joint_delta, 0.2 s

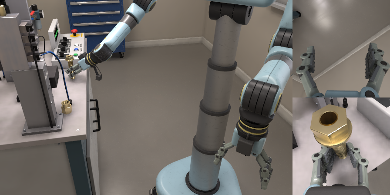R joints -18 32 70 -33 -48 113, 259 -678 881, 26 -78 -57, -96 -26 -8, 22. L joints 23 0 70 0 -93 0, 501 240 950, 0 0 -100, -1 100 0, 101. Torso joints 692. Camera 1023 301 1471, -70 -48 -53, -56 83 0

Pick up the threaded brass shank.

R456524561516502487478 L508497494505497521491
